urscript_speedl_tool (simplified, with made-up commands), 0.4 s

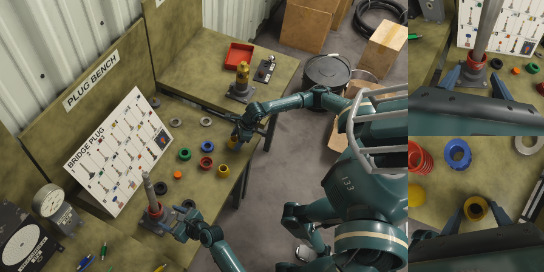R 117 1279 886, -33 95 -2, -7 0 100, 65. L -138 1195 508, -71 48 52, 59 0 81, 69. Base. Camera 1299, -1 81 58, 100 1 0

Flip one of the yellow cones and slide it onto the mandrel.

right: speedl(in_tool([-0.001, 0.000, 0.007, -0.01, 0.00, 0.00]), a=5)
right: rq_move(104)
left: speedl(in_tool([0.000, 0.000, 0.000, 0.00, 0.00, 0.00]), a=5)
left: rq_move(96)
set_base([0.000, 0.000, 0.000])
